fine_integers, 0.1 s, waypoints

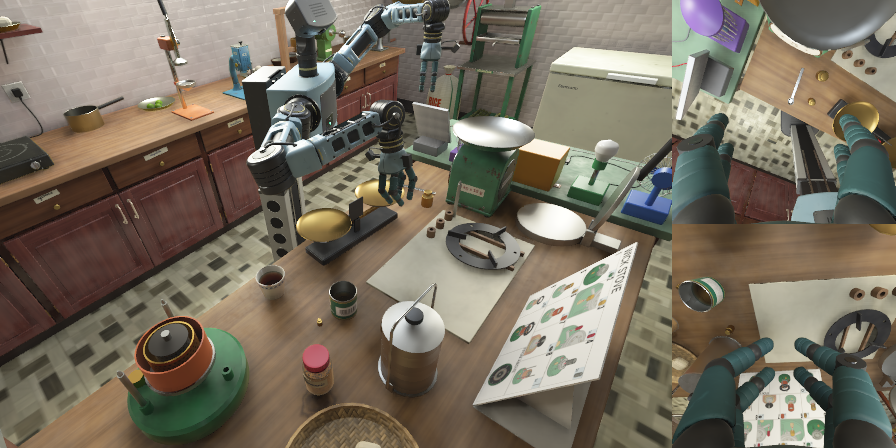R 397 -357 278, 20 -13 -97, 51 86 0, 21, tips 19 -18 131, 19 19 131, -19 18 131, -19 -18 131. L 435 183 418, 0 0 -100, 0 -100 0, 112, tips 19 66 131, 19 -66 131, -19 -66 131, -19 66 131. Base. Camera 449 -1170 815, -22 76 -61, 97 24 -5
39693,-35660,27754,7733,28033,-982,2074,1885,-1828,13138,1857,1866,13132,-1857,1835,13139,-1857,-1832,13129,43538,18304,41823,-31398,3,15,11170,1857,6610,13104,1857,-6607,13105,-1857,-6607,13105,-1857,6614,13101,0,0,0

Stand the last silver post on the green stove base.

44952,-28551,27230,4282,28355,-539,2111,1884,-1823,13141,1857,1865,13155,-1857,1775,13138,-1857,-1810,13132,43480,18369,41838,-31420,2,9,11170,1857,6610,13104,1857,-6607,13105,-1857,-6607,13104,-1857,6614,13101,-9,-25,-2
